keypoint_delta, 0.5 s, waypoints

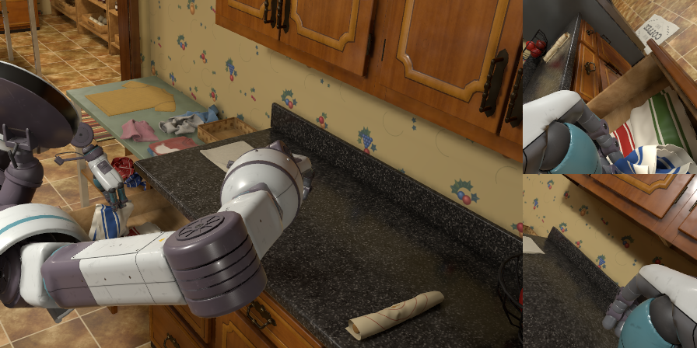R 123 748 1272, 15 95 28, 45 -32 84, 27, tips 21 34 153, 29 82 154, 6 81 155. L -413 1064 1711, 15 97 20, -76 -2 65, 0, tips 22 -43 154, 34 -64 154, 10 -64 156. Base. Camera 1957, 3 47 88, 100 -6 0

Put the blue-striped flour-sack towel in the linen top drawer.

R500500500t500500500i500500500m500501500 L571558420488499503486502501t504466485i495518491m497514492 B500500500
